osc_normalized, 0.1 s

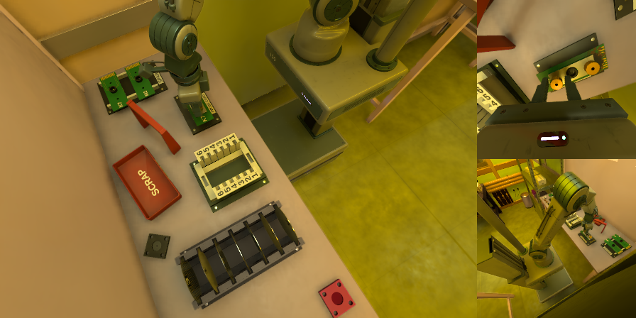R 488 37 914, 1 -1 -100, -34 -94 0, 33. Base. Camera 546 428 1440, -15 -35 -93, -88 47 -4

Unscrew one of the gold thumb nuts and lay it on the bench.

[0.001, 0.000, -0.004, 0.001, -0.001, -0.332, 0.40, 0.000, 0.000, 0.000]
